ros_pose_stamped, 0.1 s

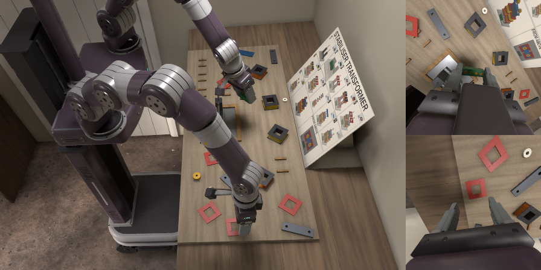R 455 -425 95, -5 -1 -100, -8 100 0, 68. L 493 4 156, 29 10 -95, 64 -76 11, 50. Base. Camera 428 -837 1007, -8 62 -78, 100 1 -9
right_pose: {position: {x: 0.4549, y: -0.4253, z: 0.0948}, orientation: {x: 0.040, y: -0.999, z: 0.003, w: 0.024}}
right_gripper: {position: 0.0680}
left_pose: {position: {x: 0.4926, y: 0.0043, z: 0.1564}, orientation: {x: 0.925, y: 0.347, z: 0.153, w: 0.003}}
left_gripper: {position: 0.0497}
base: {forward: 0.0000, left: 0.0000, turn_left: 0.000}

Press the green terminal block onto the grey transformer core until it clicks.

right_pose: {position: {x: 0.4617, y: -0.4160, z: 0.0795}, orientation: {x: 0.042, y: -0.999, z: 0.002, w: 0.019}}
left_pose: {position: {x: 0.4514, y: 0.0040, z: 0.1914}, orientation: {x: 0.947, y: 0.279, z: 0.158, w: 0.005}}
left_gripper: {position: 0.0397}
base: {forward: 0.0001, left: 0.0000, turn_left: 0.000}
